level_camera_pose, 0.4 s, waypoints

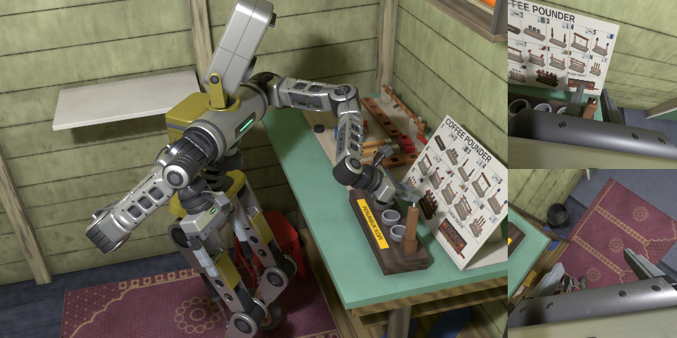R -114 800 857, 37 91 -21, -49 0 -87, 110. L 360 912 1168, 85 51 12, 14 0 -99, 31. Base. Camera 1162, -4 57 82, 100 7 0
R472700464537591479451500413110 L590728542585551512514500401031 B500500500

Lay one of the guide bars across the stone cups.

R472700464536591479451500413110 L594719564576564512515500401069
